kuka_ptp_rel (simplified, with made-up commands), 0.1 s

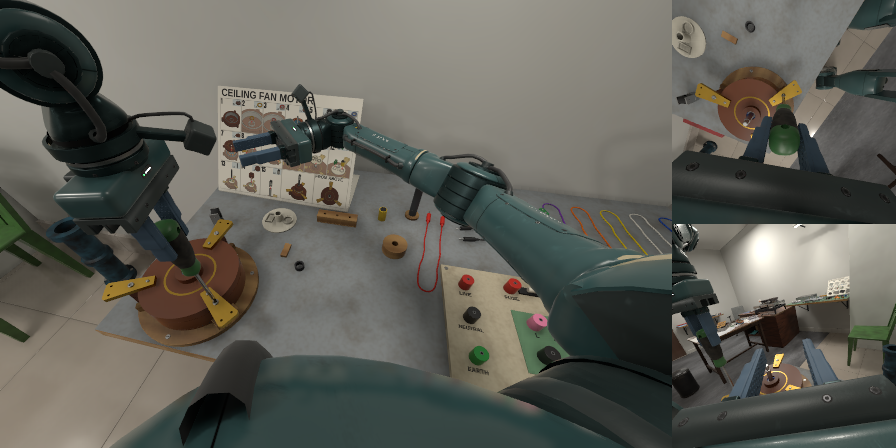R joints 70 20 -65 51 -26 72 -90, 578 5 253, -14 99 0, 99 14 1, 48. L joints 143 26 -130 114 -49 66 136, 381 112 252, 0 0 -100, -96 26 0, 32. Torso joints 396. Base. Head -18 46. Camera 106 -25 505, 66 -22 -72, -32 -95 0

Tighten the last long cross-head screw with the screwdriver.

R: PTP_REL {A1 -0.08, A2 0.00, A3 0.01, A4 -0.05, A5 0.01, A6 0.05, A7 -0.10}
L: PTP_REL {A1 -1.45, A2 1.06, A3 1.55, A4 0.36, A5 -1.61, A6 0.83, A7 -11.14}
L: GRIP(0.3)
SET_torso({t1 0.8})
